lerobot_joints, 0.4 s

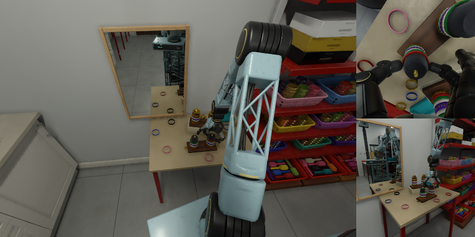R joints 34 41 6 117 -9 22 -49, 564 -270 102, 1 1 -100, 88 47 1, 54, tips 0 -40 165, 30 95 176, 0 37 166, -30 95 176. Torso joints 542. Base. Camera 17 175 956, 66 -24 -71, -34 -94 0
{"j1.pos": 33.8, "j2.pos": 41.1, "j3.pos": 6.3, "j4.pos": 117.2, "j5.pos": -8.8, "j6.pos": 22.1, "j7.pos": -48.8, "grip.pos": 35, "thumb_x.pos": 0.0, "thumb_y.pos": -40.0, "thumb_z.pos": 164.9, "index_x.pos": 30.3, "index_y.pos": 94.6, "index_z.pos": 176.1, "middle_x.pos": 0.0, "middle_y.pos": 37.0, "middle_z.pos": 166.1, "ring_x.pos": -30.3, "ring_y.pos": 95.2, "ring_z.pos": 175.8, "t1.pos": 541.6, "forward.pos": 0.0, "left.pos": 0.0, "turn_left.pos": 0.0}

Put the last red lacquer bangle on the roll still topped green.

{"j1.pos": 33.8, "j2.pos": 40.5, "j3.pos": 6.4, "j4.pos": 117.4, "j5.pos": -8.7, "j6.pos": 22.5, "j7.pos": -48.8, "grip.pos": 41, "thumb_x.pos": 0.0, "thumb_y.pos": -44.0, "thumb_z.pos": 168.8, "index_x.pos": 30.3, "index_y.pos": 121.1, "index_z.pos": 160.1, "middle_x.pos": 0.0, "middle_y.pos": 40.8, "middle_z.pos": 171.3, "ring_x.pos": -30.3, "ring_y.pos": 121.8, "ring_z.pos": 159.8, "t1.pos": 541.7, "forward.pos": 0.1, "left.pos": 0.0, "turn_left.pos": 0.0}
